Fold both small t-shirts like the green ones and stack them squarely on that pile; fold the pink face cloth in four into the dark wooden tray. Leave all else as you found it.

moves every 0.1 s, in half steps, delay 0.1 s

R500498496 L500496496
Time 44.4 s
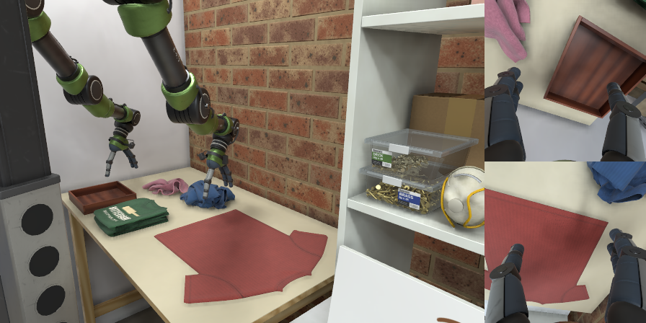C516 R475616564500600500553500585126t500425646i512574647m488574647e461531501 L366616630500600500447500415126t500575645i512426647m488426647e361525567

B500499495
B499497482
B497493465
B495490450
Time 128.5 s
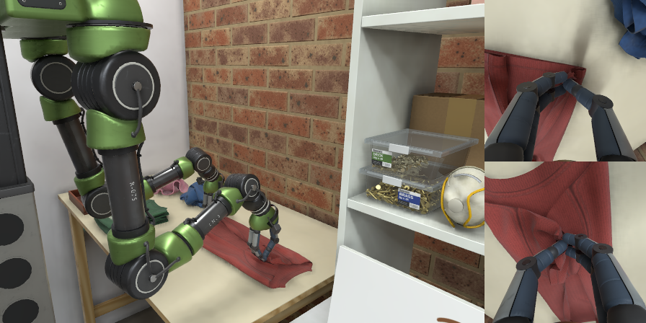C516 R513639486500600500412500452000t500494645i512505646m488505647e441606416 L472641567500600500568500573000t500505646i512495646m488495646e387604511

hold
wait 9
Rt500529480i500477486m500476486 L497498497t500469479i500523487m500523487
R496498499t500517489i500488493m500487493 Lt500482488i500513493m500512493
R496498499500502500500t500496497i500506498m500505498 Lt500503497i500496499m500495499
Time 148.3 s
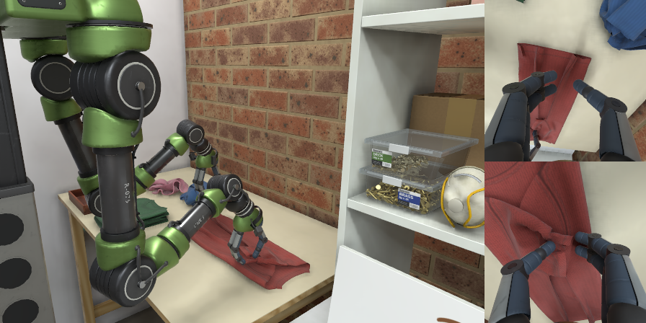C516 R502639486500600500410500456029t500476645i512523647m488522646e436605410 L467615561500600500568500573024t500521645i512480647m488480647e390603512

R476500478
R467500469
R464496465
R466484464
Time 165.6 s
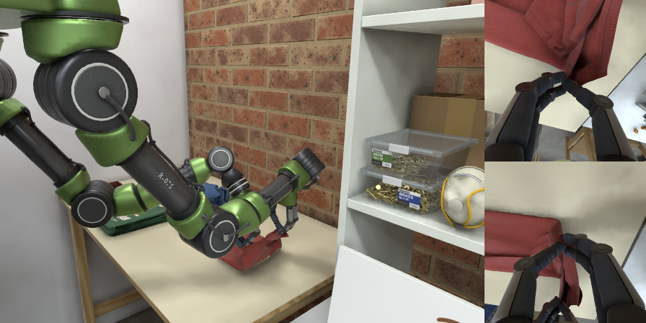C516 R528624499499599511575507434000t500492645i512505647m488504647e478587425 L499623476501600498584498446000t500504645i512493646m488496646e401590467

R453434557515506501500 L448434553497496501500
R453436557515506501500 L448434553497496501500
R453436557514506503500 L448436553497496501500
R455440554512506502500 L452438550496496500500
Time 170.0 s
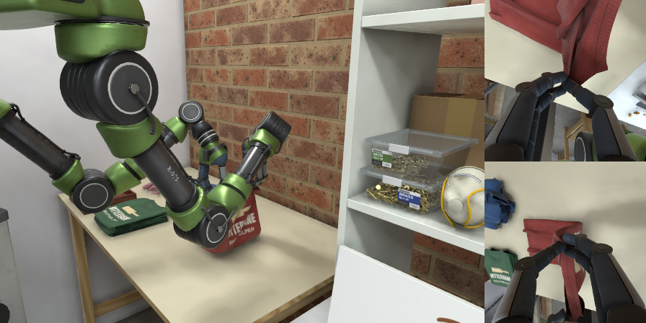C516 R507596527498595530569523432000t500492645i512505647m488504647e473591440 L476595501499600493588497452000t500504645i512493646m488496646e395585479

R545498436500514500500 L533496450499512497500 B503500524
R545498436498514499500 L533498450498512499500 B503500524
R545498436498512499500 L531498450500512500500 B502500524
R542498437500512500500 L531498450500512500500 B502500523
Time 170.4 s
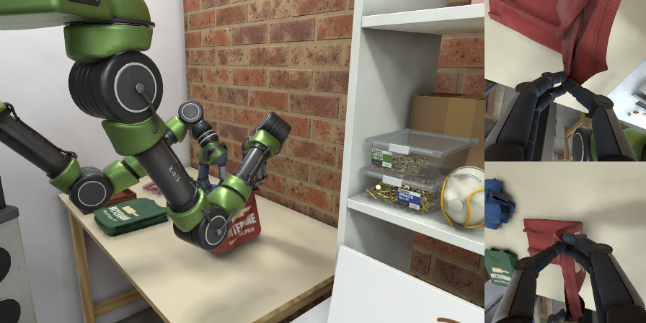C516 R507596527498595530569523432000t500492645i512505647m488504647e473593442 L476595501500600492588496452000t500504645i512493646m488496646e395583478

R542498437500512500500 L531498450500512500500 B503499523
R541498441500512500500 L531498452500512500500 B503499522
R540498444500512500500 L531500456500512500500 B503500521
R537498445500512500500 L529500457501512498500 B502500520
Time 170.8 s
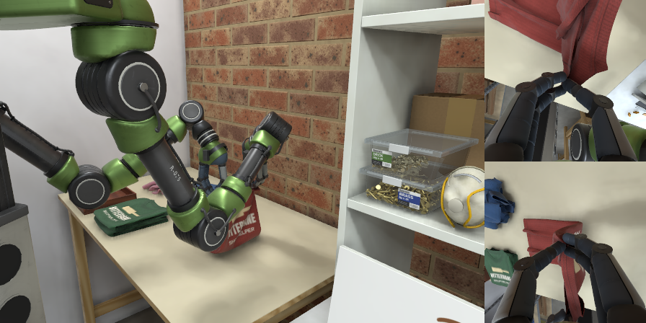C516 R507596527498595530569523432000t500492645i512505647m488504647e472595444 L477595500499600492588497452000t500504645i512493646m488496646e394581477

R535498447499510497500 L526498458501510498500 B502500519
R534498449499510497500 L523496460501510498500 B502500518
R532498452500510500500 L523496461500510500500 B502500517
R529498457500508500500 L521498467500508500500 B502500515
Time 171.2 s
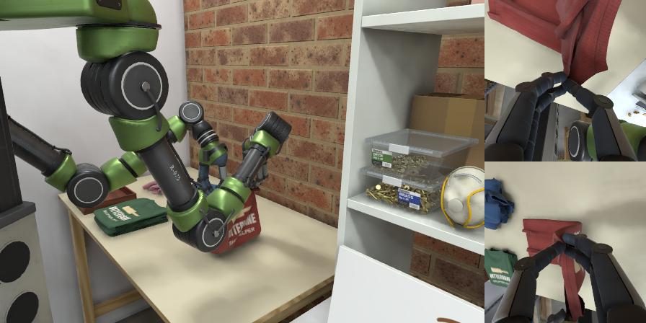C516 R507596526499595530569523431000t500492645i512505647m488504647e471596446 L477595500500600493587496452000t500504645i512493646m488496646e394580476

R525498462500508500500 L520500469500508500500 B502500513
R521498465 L516500474500506500500 B502500512
R517498470500506500500 L513498475500506500500 B501500511
R516498474 L511498481500506500500 B501500509
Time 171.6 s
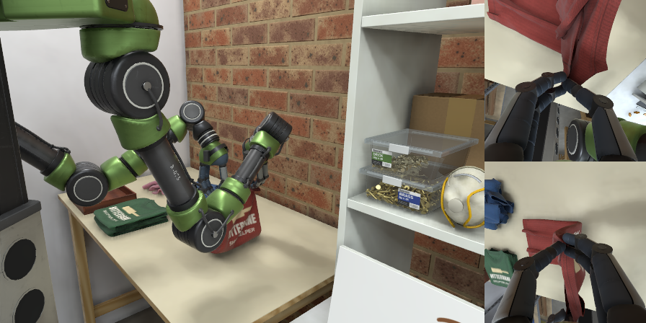C516 R508597526498595530569523431000t500492645i512505647m488504647e471597447 L477595500500600493587497451000t500504645i512493646m488496646e393579476

R512496479500504500500 L508498484 B501500506
R510498484 L507498488 B500500504
R506498489 L503498491 B500500503
R503498492500502500500
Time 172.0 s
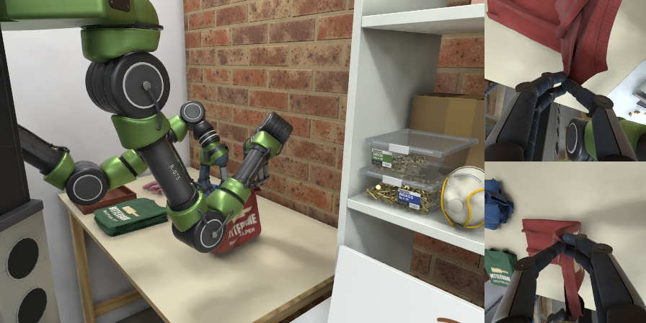C516 R508597526498595530569523431000t500492645i512505647m488504647e471597448 L477595500499600493587497451000t500504645i512493646m488496646e394578475

hold
hold
hold
hold
R491506507498498499500 L491506507
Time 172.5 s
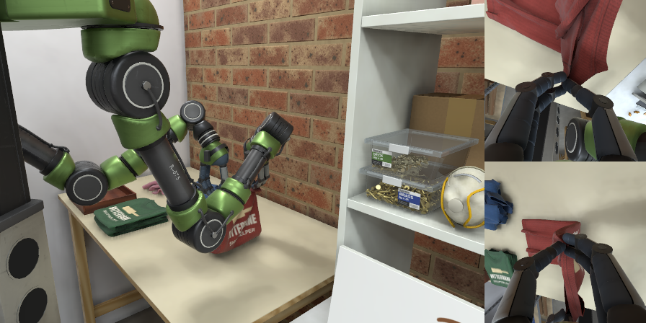C516 R508596525498595530568523431000t500492645i512505647m488504647e471598448 L477595499500600493587497451000t500504645i512493646m488496646e394578475

R483514517496496499500 L483516517
R478522526494494498500 L476524525503500499500
R474524529494494498500 L472528530
R473528533494494498500 L469530533504502500500
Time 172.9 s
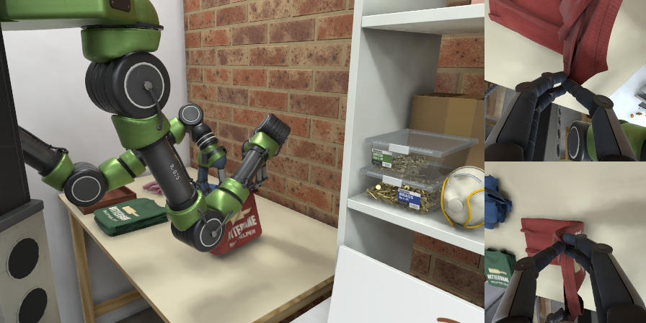C516 R507599528498596528570521432000t500492645i512505647m488504647e470597449 L476597501500600493587497451000t500504645i512493646m488496646e392579476

R470530534492494497500 L466532534
R467534537492494497500 L465536538
R466538541491492497500 L461540543504500500500
R463542544491492497500 L459546547
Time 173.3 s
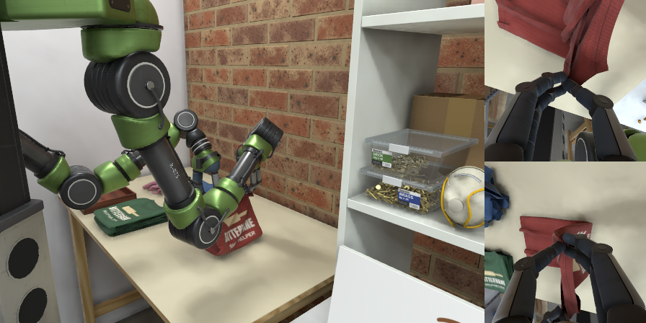C516 R502605534498597523573517433000t500492645i512505647m488504647e468597451 L470604508500600495587498450000t500504645i512493646m488496646e388582477

R461544548491492497500 L456548550504502500500
R461548549489492496500 L455550552
R458550551488490498500 L453552553504502500500
R457552552486490497500 L453554553504502500500
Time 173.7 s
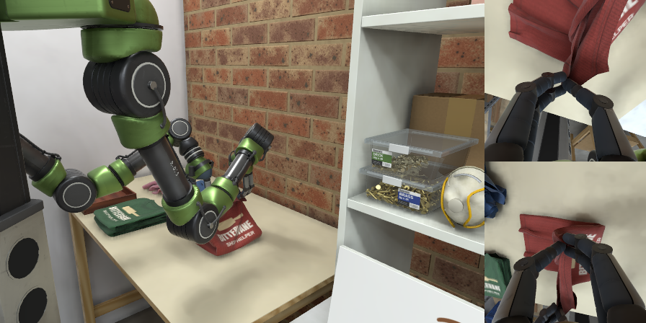C516 R496612542499599517576512436000t500492645i512505647m488504647e466596455 L463612517500600497586498450000t500504645i512493646m488496646e383585478

R457550554485490499500 L452554555
R457550554484492498500 L453554553504502500500
R460548551484492498500 L455552552
R461548548485492499500 L457550548
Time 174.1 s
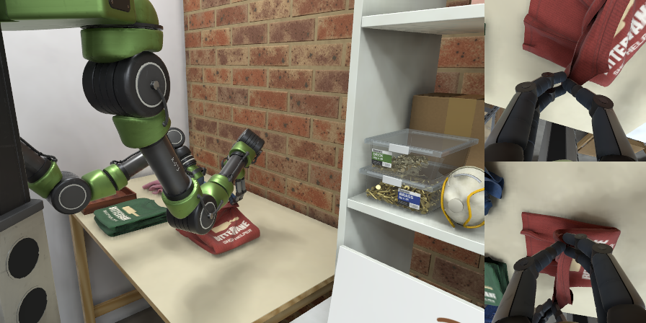C516 R490620550499600509579506439000t500492645i512505647m488504647e465594462 L457620525500600498586499449000t500504645i512493646m488496646e378587480

R465544543488492498500 L460548545502502501500
R467544537492494499500 L463546542
R470540534494494498500 L467542537
R473538528 L469540533
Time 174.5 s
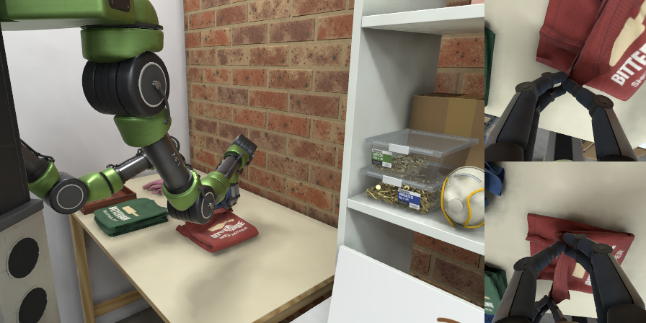C516 R484629558500600501582501442000t500492645i512505647m488504647e464590469 L450629534500600499585500448000t500504645i512493646m488496646e375588482

R478536526500496500500 L473536528503500499500
R479534522 L475536527
R482532519 L479532522
R487522512500498500500 L484522515
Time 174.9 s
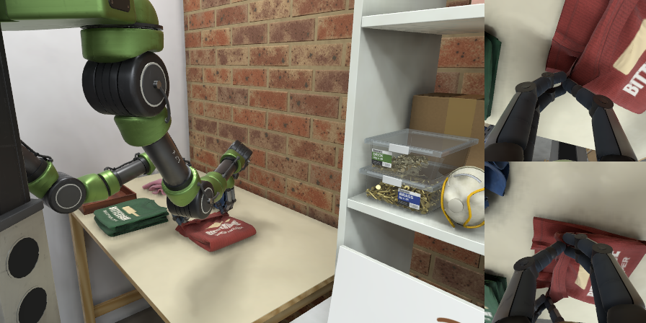C516 R480635562500600500583500444000t500492645i512505647m488504647e463588472 L446636538500600500585500448000t500504645i512493646m488496646e372588484

hold
hold
hold
hold
hold
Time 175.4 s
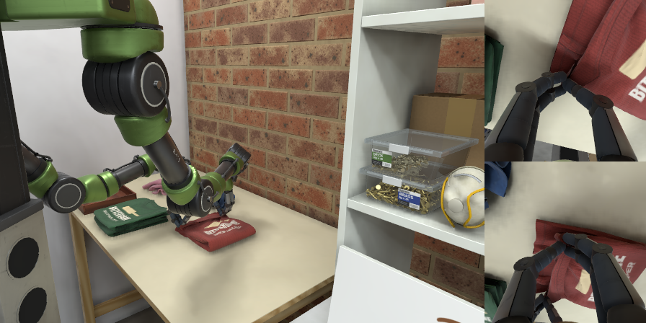C516 R479638563500600500583500445000t500492645i512505647m488504647e463588473 L444638540500600500585500448000t500504645i512493646m488496646e371588484

R496498499t500528482i500477486m500477486 Lt500473481i500523487m500521488
R496498500t500514491i500491493m500491493 L496498500t500488491i500510494m500508495
R493498502t500493499i500510499m500511499 L495498502t500510499i500491499m500489500
Rt500482501i500519500m500520500 L493498502t500521501i500482501m500481501
R493498502t500479502i500521501m500522501 L493498502t500523502i500480502m500477502
R493498502m500515501 L493498502i500486501m500484501
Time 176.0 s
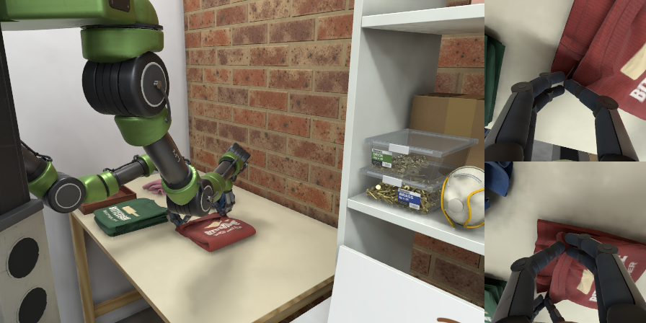C516 R479638564500600500583500445007t500488644i512512646m488511645e463588473 L444638541500600500585500448006t500512644i512488645m488489645e371588485

R493498502t500494501i500506501m500506501 Lt500506500i500494500m500493500
R493498502i500501500 L493498502i500499500m500499500
Rt500501500 Lt500499500
R493498502 L493500502499500502500
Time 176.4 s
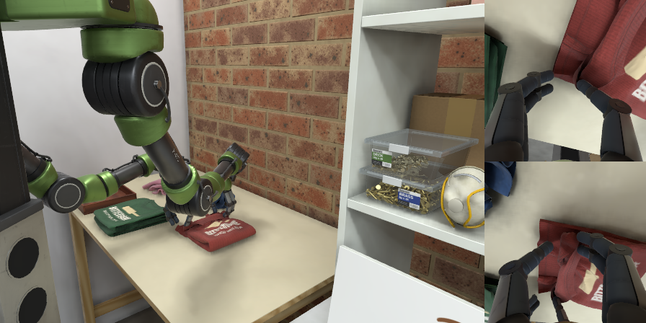C516 R478638564500600500583500445036t500473646i512526647m488526647e462587474 L443638541500600500585500448036t500527645i512475647m488474646e371588485

L493500502
R493498502
L496498500
hold
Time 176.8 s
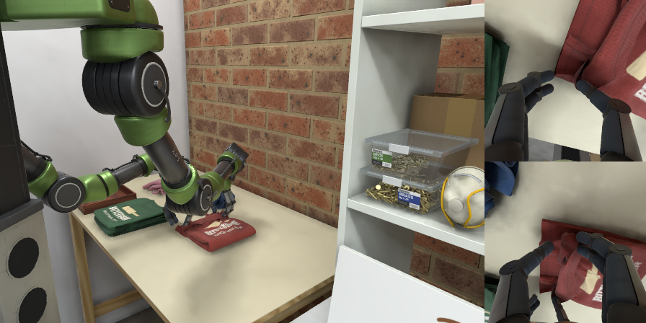C516 R477638565500600500583500445034t500474645i512525646m488526647e462587474 L443638541499600500585500448035t500526645i512475647m488475647e371588485

hold
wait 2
R501474496503502499500 L500474500501500498500
R503450492503506499500 L504450500
R510434484503512499500 L514432490501502498500
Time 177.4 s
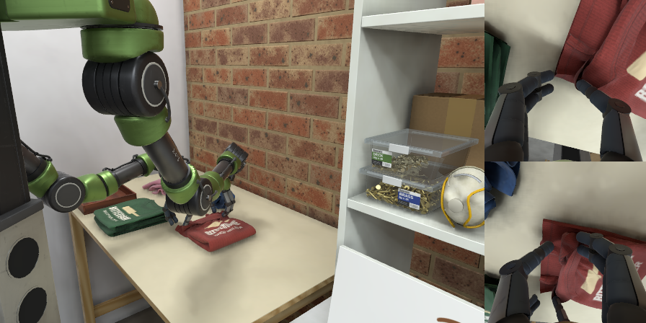C516 R477637565500600500583500445034t500474645i512525646m488526647e462587474 L442637542500600500585500448035t500526646i512475647m488475647e371588485

R519432471504516500500 L527430478
R535438451508518501500 L546436455498506499500
R548448434514518503500 L564444436500508500500
R556464423515516506500 L571458422500510500500
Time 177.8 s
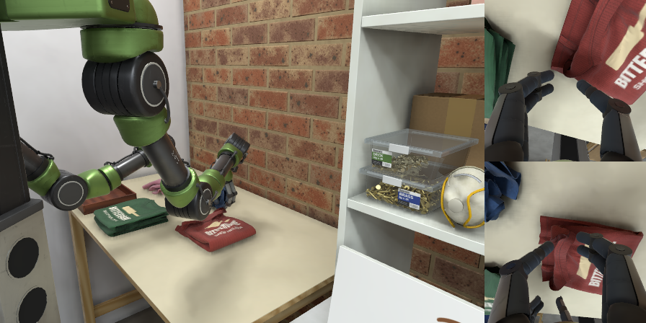C516 R480627561500600503579502439034t500474645i512525647m488525647e463590470 L447627539500600500585500447035t500526646i512475647m488475647e374586485

R555478426515514506500 L570472421500510500500
R539488446 L547486443
L524494468
R504496489502502501500
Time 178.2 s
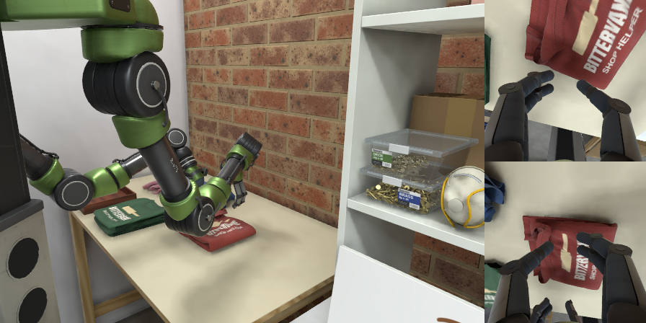C516 R489622550498599511573509433034t500474645i512525647m488525647e464595460 L458621527500600500582500443035t500526646i512475647m488475647e379585482

hold
L498498499
hold
hold
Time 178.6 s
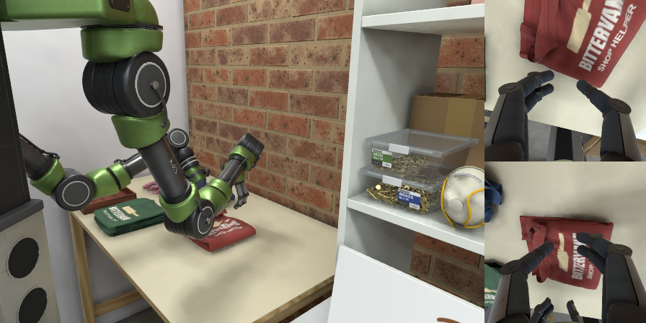C516 R490622549498599512573510432034t500474645i512525647m488525647e464595458 L459621526500600500582500442035t500526646i512475647m488475647e380585482

R509500486496498499500 L510500484
R519502473492496497500 L524504470
R530506460489494496500 L535508457500502500500
R534512453486492497500 L542514449
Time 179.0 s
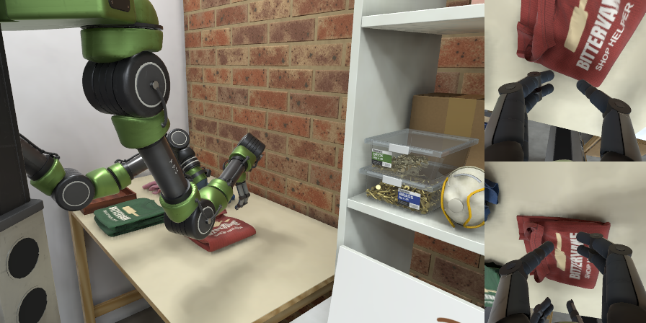C516 R491622547498599510573508433034t500474645i512525647m488525647e464595458 L460621524500600500582500442035t500526646i512475647m488475647e381585481

R538520450486492497500 L546524444
R538528450488492498500 L548532445501502498500
R534536453491492497500 L541540451
R530542460492492497500 L537546458501504498500
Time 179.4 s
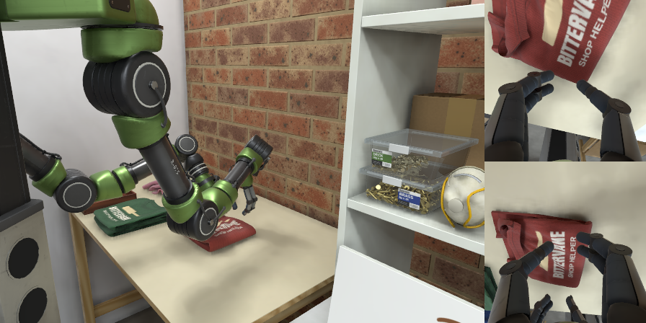C516 R497625540499600503576503435034t500474645i512525647m488525647e466595457 L468625516500600500581500441035t500526646i512475647m488475647e384584478

R523548468496494499500 L527552467
R517552476498496499500 L522554476500504500500
R511554483 L514554484
R507550488500498500500 L509550488
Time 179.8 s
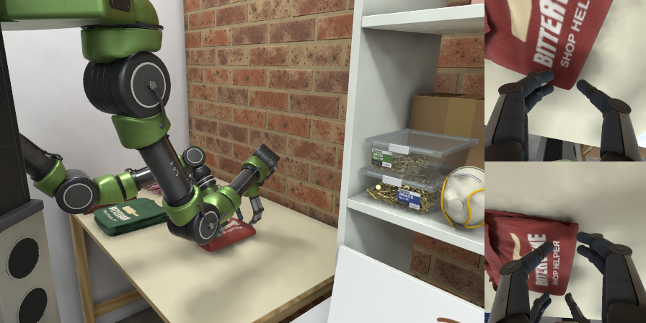C516 R502633534500600500579500438034t500474645i512525647m488525647e467596454 L474633511500600500580500440035t500526646i512475647m488475647e386584475

R503536491500498500500 L503536492
hold
hold
hold
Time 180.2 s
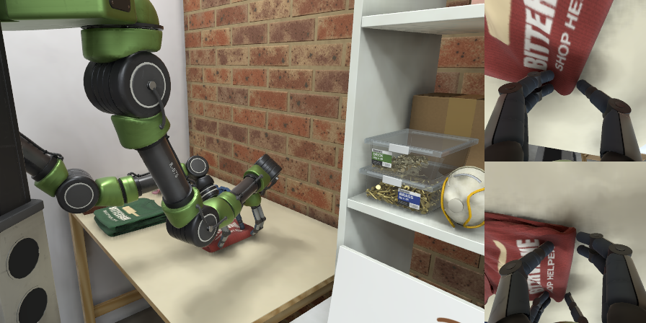C516 R503640532500600500579500439034t500474645i512525647m488525647e466597453 L475640509500600500580500439035t500526646i512475647m488475647e387583475

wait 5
R498500499 L499500497
R498502499 L499502497
R498504499 L499504497
R496504499 L498504499
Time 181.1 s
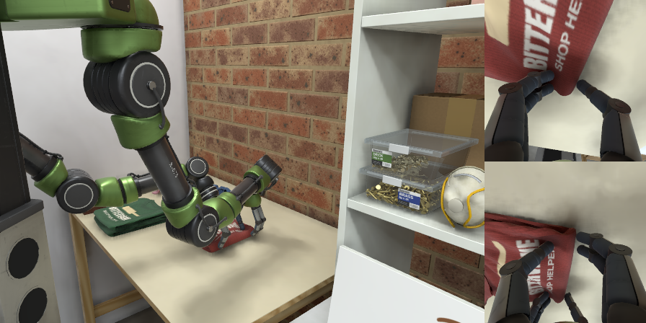C516 R503641532500600500579500439034t500474645i512525647m488525647e466597453 L475640509500600500580500439035t500526646i512475647m488475647e387584475

R496504499 L498506499
R496504499
R499506497
R499506497 L496502499
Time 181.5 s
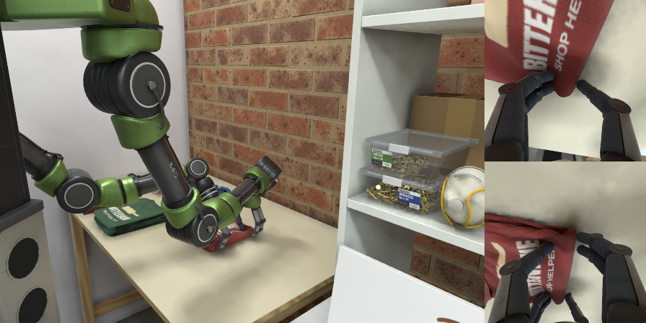C516 R503641533500600500579500439034t500474645i512525646m488525647e466597453 L475641509500600500580500439034t500526646i512475647m488475647e387583475

hold
L496504499
hold
R498500499
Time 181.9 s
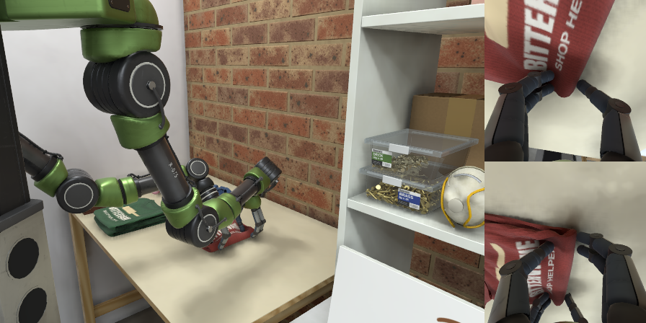C516 R503642532500600500579500439034t500474645i512525647m488525647e466597453 L475641509500600500580500439034t500526646i512475647m488475646e387583475

hold
Rt500500501
hold
Lm500499501
Rt500505500i500495500m500494500 Lt500495500i500505500m500504500
R496500499t500506500
R496500500m500494500 L496502500t500495500i500505500m500505500
R496502500t500506500i500495500m500494500 L496504500t500495500i500505500m500505500
